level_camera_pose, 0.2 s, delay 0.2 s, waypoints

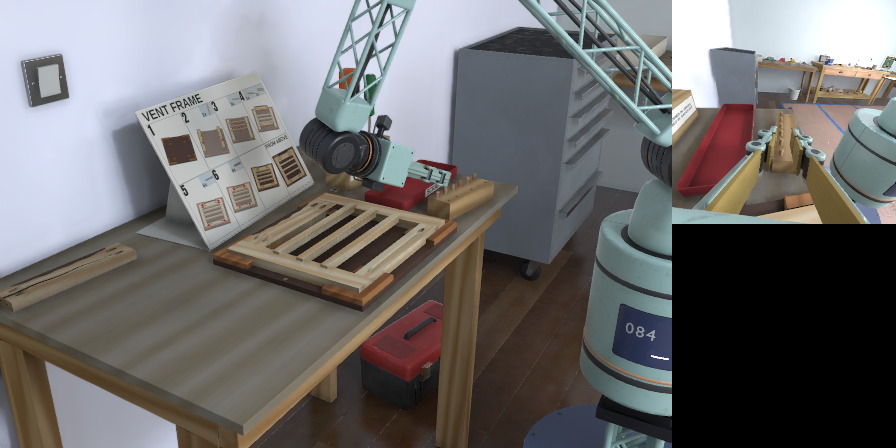R 211 533 1461, 67 41 62, 67 0 -74, 26. Camera 627, 0 40 91, 100 1 0
R553633615567541562567500426026

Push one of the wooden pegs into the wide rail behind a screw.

R553634615568542561567499426026
